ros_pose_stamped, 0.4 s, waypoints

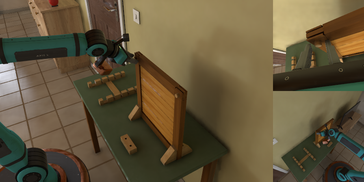R 584 226 1053, 63 47 -62, 40 -88 -26, 32. Base. Camera 572 -732 1585, 1 80 -60, 100 -6 -5
pose: {position: {x: 0.5840, y: 0.2263, z: 1.0530}, orientation: {x: -0.888, y: -0.137, z: -0.387, w: 0.205}}
gripper: {position: 0.0322}
base: {forward: 0.0000, left: 0.0000, turn_left: 0.000}

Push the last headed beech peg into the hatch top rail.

pose: {position: {x: 0.5655, y: 0.2181, z: 1.0629}, orientation: {x: -0.888, y: -0.137, z: -0.388, w: 0.205}}
gripper: {position: 0.0722}
base: {forward: -0.0001, left: 0.0000, turn_left: 0.000}
